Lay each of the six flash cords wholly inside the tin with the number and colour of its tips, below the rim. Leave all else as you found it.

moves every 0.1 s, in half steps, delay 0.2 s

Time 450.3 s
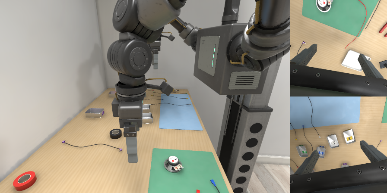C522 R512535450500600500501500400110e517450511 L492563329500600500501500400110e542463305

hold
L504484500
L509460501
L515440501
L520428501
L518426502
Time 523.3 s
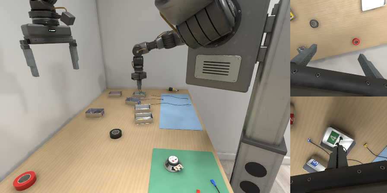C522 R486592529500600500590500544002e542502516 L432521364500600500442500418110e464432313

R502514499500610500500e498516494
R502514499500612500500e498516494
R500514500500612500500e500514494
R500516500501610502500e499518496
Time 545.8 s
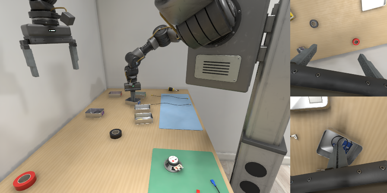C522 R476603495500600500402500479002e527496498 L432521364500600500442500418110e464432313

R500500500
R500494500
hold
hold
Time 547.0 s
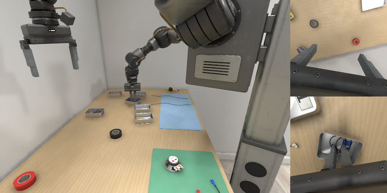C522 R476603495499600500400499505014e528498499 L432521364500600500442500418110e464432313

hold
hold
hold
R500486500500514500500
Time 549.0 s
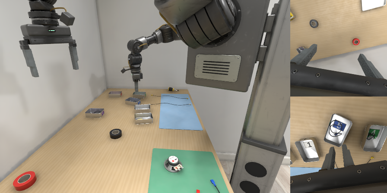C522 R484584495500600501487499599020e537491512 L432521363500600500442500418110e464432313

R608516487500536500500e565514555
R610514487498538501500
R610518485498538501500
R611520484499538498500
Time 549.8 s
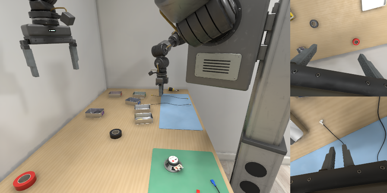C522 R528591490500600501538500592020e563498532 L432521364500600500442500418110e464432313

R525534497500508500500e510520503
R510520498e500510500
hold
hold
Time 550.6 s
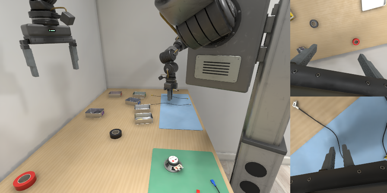C522 R541599488500600500551500586020e569504535 L432521363500600500442500418110e464432313

R500524500
R500518500
R500512500
hold
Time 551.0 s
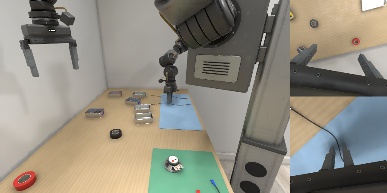C522 R540605488500600500554500584020e570509534 L432521364500600500442500418110e464432313

hold
R500500500500500500497
hold
hold
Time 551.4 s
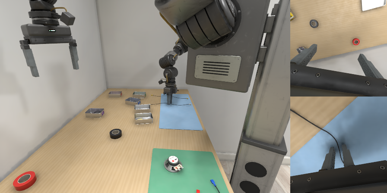C522 R540607488500600500554500584020e570510534 L432521364500600500442500418110e464432313

R500500500500500500497
hold
R500500500500500500497
hold
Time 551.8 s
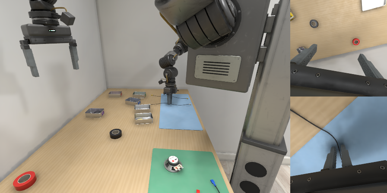C522 R540607488500600500554500584014e570510534 L432521364500600500442500418110e464432313

R502500499500500500497
hold
R500500500500500500497
hold
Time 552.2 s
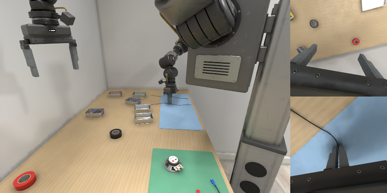C522 R540607488500600500554500584005e570510534 L432521364500600500442500418110e464432313

hold
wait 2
R500492500
R500482500498500501500
R497470499
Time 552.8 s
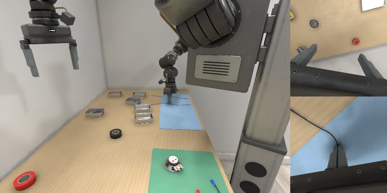C522 R540607488500600500554500584001e570510534 L432521364500600500442500418110e464432313

R495456498
R492440495500502500500
R490430495500506500500e478430498
R489422493499514498500e475414496
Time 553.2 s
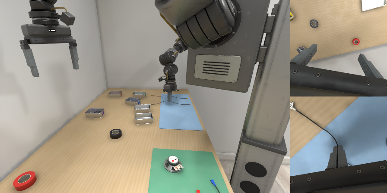C522 R540601488500600500554501584001e570506535 L432521364500600500442500418110e464432313

R489418493499520498500e481422494
R487422494500528500500e490426495
R487428494500534500500e488418490
R485436493499544498500e486428484
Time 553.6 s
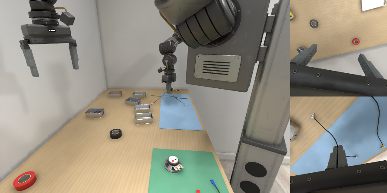C522 R537584487500600500561500579001e566490534 L432521363500600500442500418110e464432313

R479444491499554498500e489446487
R471456485499566498500e480462482
R463466480499574498500
R450474476500586500500
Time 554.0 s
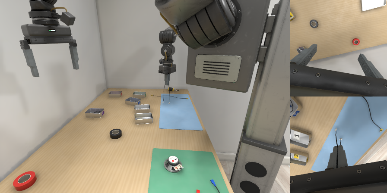C522 R534570485500600500584500555001e563475532 L432521364500600500442500418110e464432313

R443482472500594500500
R436492466500600500500e447490462
R431498464499606498500e441480450
R427500463500612500500e442488449
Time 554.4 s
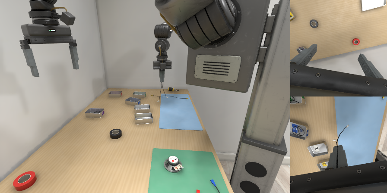C522 R524564480500600500600500495001e556471526 L432521364500600500442500418110e465432313

R429500465500610500500e449506455
R434500465500606500500e452514456
R437500468500600500500e457512459
R447500473500586500500e466494459
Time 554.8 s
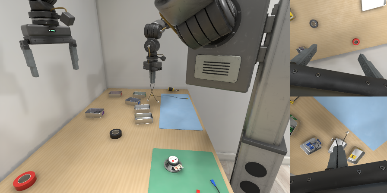C522 R508564472501600500565499424001e543469515 L432522363500600500442500418110e464432313

R456500478501568502500e471494462
R466498483501552502500e480502475
R476500488500536500500e486506484
R490500495500520500500
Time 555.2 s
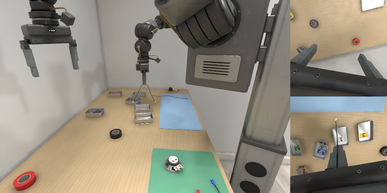C522 R497564467501600500511499401001e535470506 L432521364500600500442500418110e464432313

hold
hold
R500500500
hold
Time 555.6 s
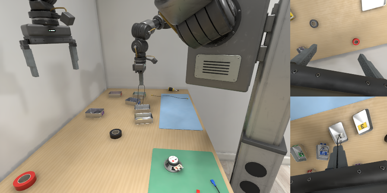C522 R493564464500600500488500401001e533471504 L432521364500600500442500418110e464432313

hold
hold
hold
hold
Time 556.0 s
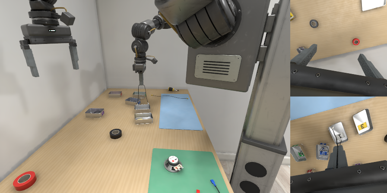C522 R493564464500600500488500401001e533471504 L432521363500600500442500418110e464432313

hold
hold
hold
hold
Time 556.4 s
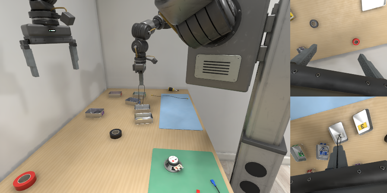C522 R493564464500600500488500401001e533471504 L432521364500600500442500418110e464432313

hold
hold
hold
hold
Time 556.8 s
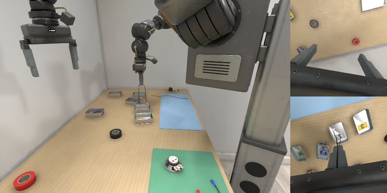C522 R493564464500600500488500401001e533471504 L432521364500600500442500418110e464432313

hold
hold
hold
hold
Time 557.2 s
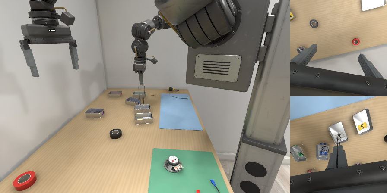C522 R493564464500600500488500401001e533471504 L432521364500600500442500418110e464432313

hold
hold
hold
hold
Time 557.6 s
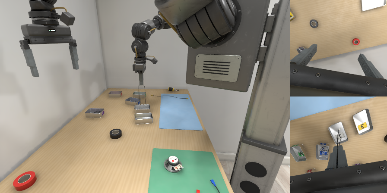C522 R493564464500600500488500401001e533471504 L432521364500600500442500418110e464432313

hold
hold
hold
hold
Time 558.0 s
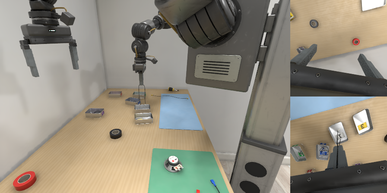C522 R493564464500600500488500401001e533471504 L432521364500600500442500418110e464432313

hold
hold
hold
hold
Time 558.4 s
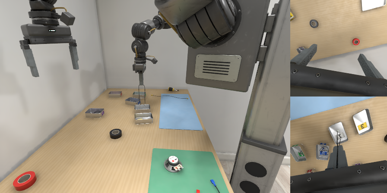C522 R493564464500600500488500401001e533471504 L432521364500600500442500418110e464432313

R501510502
R501524502
R503544501501498502500
R502560499501494502500
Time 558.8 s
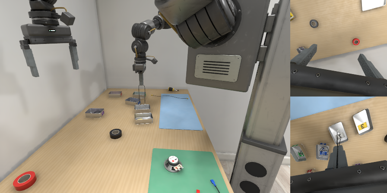C522 R493564464500600500488500401001e533471504 L432521363500600500442500418110e464432313

R500568500500480500500
R500566500500460500500
R500552500501436502500e493518492
R500538500501416502500e491504486
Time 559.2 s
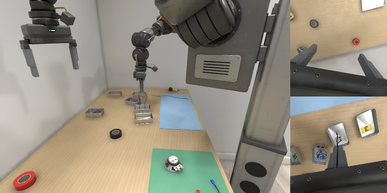C522 R493576464500600500495500400001e531480504 L432521364500600500442500418110e464432313

R500524500500402500500e490494485
R500516500500392500500e493486488
R500516500500390500500e493486488
R500514500500390500500e493484486
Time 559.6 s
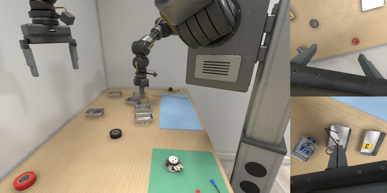C522 R493586464500600500552500415001e529482501 L432521364500600500442500418110e464432313

R500512500501388502500e493488486
R502516499501388502500e495504493
R502516499500388500500e497514499
R500516500500388500500e497514499
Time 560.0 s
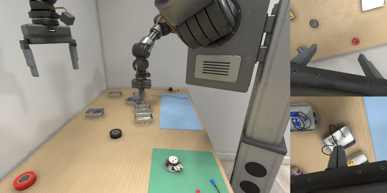C522 R493589464500600500598500481001e528479498 L432521364500600500442500418110e464432313

R500514500501388502500e501516502
R500514500501390502500e501514502
R500514500503388501500e497512497
R500514500503388501500e497516499
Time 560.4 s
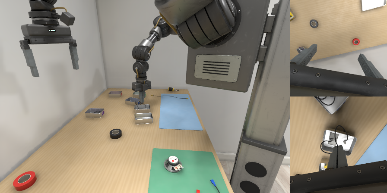C522 R493592464500600499580501560001e527482498 L432522364500600500442500418110e465433313

R502518499500388500500e499516503
R501518502500388500500e500518500
R499514503500390500500e501518504
R502514499500390500500e499514503
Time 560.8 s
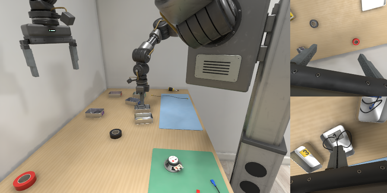C522 R493596464500600500508500600001e527486497 L432521363500600500442500418110e464432313

R500512500501388502500e500512500
R500516500501388502500e498516501
R500514500500388500500e497510497
R501512502500388500500e497510499
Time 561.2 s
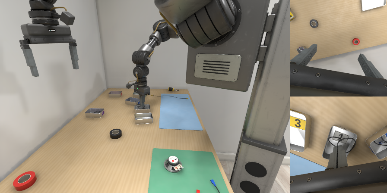C522 R493599464500600500432500573001e527489497 L432521364500600500442500418110e464432313

R500510500501388502500e501512502
R500504500501390502500e498506501
R502502499502404499500
R502502499500420500500
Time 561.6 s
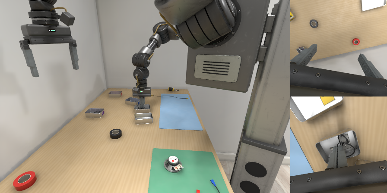C522 R493602464499600500400499498001e527491497 L432521364500600500442500418110e464432313

R499500498500450500500
R500500500500478500500
hold
hold
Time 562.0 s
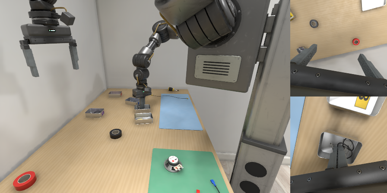C522 R493602464500600500418499443001e526489495 L432521363500600500442500418110e464432313

R500500500
hold
hold
R500504500
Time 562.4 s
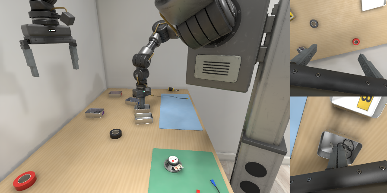C522 R493602464500600500419499441001e525489495 L432521364500600500442500418110e464432313

R502508499
R503512501
R501512502
R500510500
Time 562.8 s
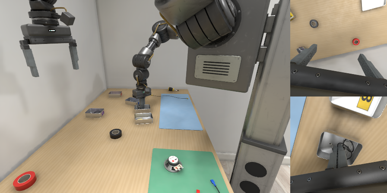C522 R493603464500600500419500441001e525490495 L432521363500600500442500418110e464432313

R499510498500504500513
R500506500500520500500
R500502500500540500500
R500500500500556500500
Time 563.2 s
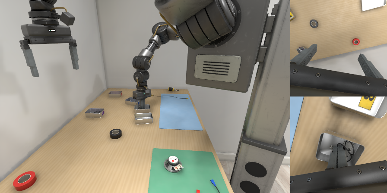C522 R493606464500600500418500442001e525492495 L432521364500600500442500418110e464432313

R500500500500562500500
R501500502500542500500
hold
hold
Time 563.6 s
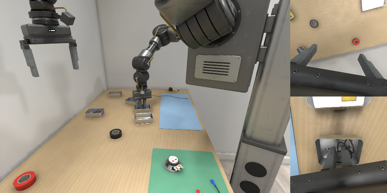C522 R493606464500600500403500477014e526495497 L432521364500600500442500418110e464432313

R502500499500500500500
hold
R500500500
R500498500
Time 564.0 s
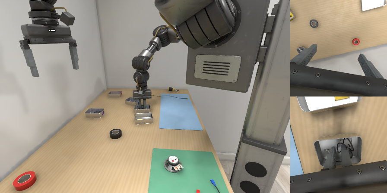C522 R493606464500600500401500483014e527496497 L432521363500600500442500418110e464432313

R500488500502508499500
R500474500502522499500
R502454499500542500500
R505438502500564500500
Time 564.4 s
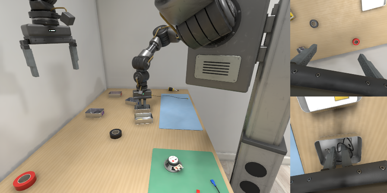C522 R493605464500600500401500486014e527495497 L432521364500600500442500418110e464432313

R511436507500584500500
R514442510500596500500
R516450509500598500500
R516458509500590500500
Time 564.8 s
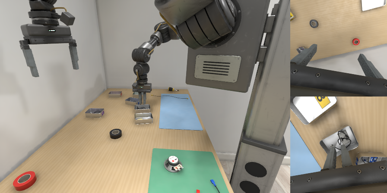C522 R494595465500600501402500522014e529490502 L432521363500600500442500418110e464432313

R511474507500562500500
R506486504499534498500
hold
R500498500500502500500
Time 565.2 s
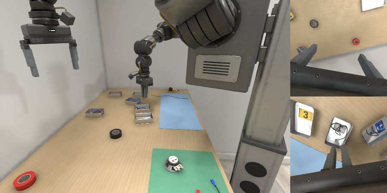C522 R497584467500600501441499581014e533487507 L432521364500600500442500418110e464432313

hold
R500500500500500500500
hold
hold
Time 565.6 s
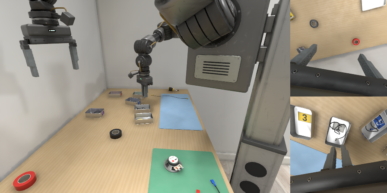C522 R498584467500600500445500584014e534487508 L432521364500600500442500418110e464432313

hold
hold
hold
hold
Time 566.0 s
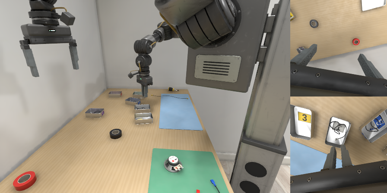C522 R498584467500600500445500584014e534487508 L432521364500600500442500418110e464432313

hold
hold
hold
hold
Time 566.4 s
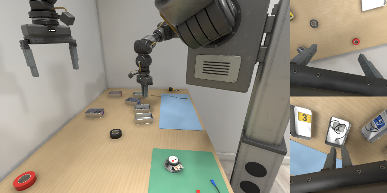C522 R498584467500600500445500584014e534487508 L432521364500600500442500418110e464432313

hold
hold
hold
hold
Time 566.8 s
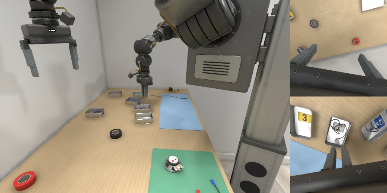C522 R498584467500600500445500584014e534487508 L432521364500600500442500418110e464432313

hold
hold
hold
R486510492500516500497
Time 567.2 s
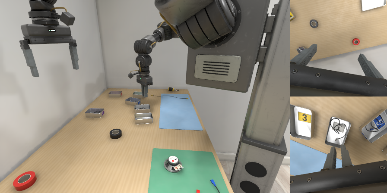C522 R498584467500600500445500584014e534487508 L432521364500600500442500418110e464432313

R470522481500536500500
R451538471500556500500
R441552467501568502497
R454556474501552502500
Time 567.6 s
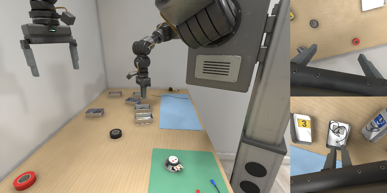C522 R496585466500600500453500588014e531490505 L433521364500600500442500418110e464432313

R475552486501530502500
R492534496
R498516501
R500504500500500500500
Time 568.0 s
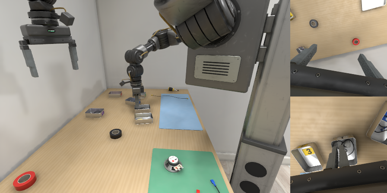C522 R485597460501600500493500600006e526501495 L432522363500600500442500418110e464432313

R500502500500500500504
R500500500500500500504
R500500500500500500504
R500498500500500500497
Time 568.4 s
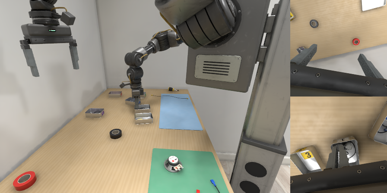C522 R485599460500600500494500600006e526503494 L432521364500600500442500418110e464432313

hold
hold
hold
hold
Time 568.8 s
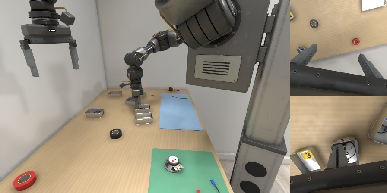C522 R485599460500600500494500600003e526503494 L432521364500600500442500418110e464432313

R501502502
R501508502498500501500
R501510502e503502503
R500510500e499500498
R499510498
